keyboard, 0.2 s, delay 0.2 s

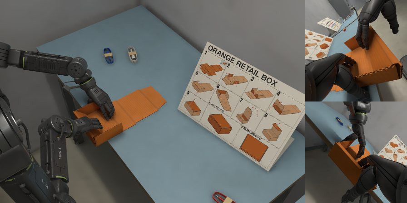R -249 1046 753, 10 99 10, 68 -14 72, 81, tips 13 -11 103, 17 81 106, 3 90 105, -11 91 102, -24 88 85. L -218 1063 867, -4 100 -6, -83 0 56, 81, tips 13 6 103, 17 -88 105, 4 -90 105, -10 -90 102, -24 -88 86. Base. Camera 1878, 0 75 66, 100 0 0

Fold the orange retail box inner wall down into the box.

R> a2 f3 s1 k1 j2 x10 thumb 0 2 0 index 0 1 -1 middle 0 -2 0 ring 0 -2 0 L> x13 middle -1 0 1
